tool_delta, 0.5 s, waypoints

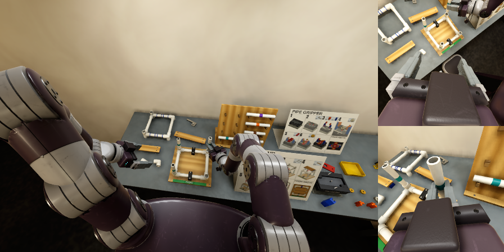R 133 850 527, -37 35 86, 92 0 39, 20. L -198 598 317, 49 79 35, 59 -1 -81, 94. Base. Camera 986, 0 78 63, 100 0 0

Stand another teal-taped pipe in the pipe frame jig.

R491500503500500500480 L500500500500500500500 B500500500
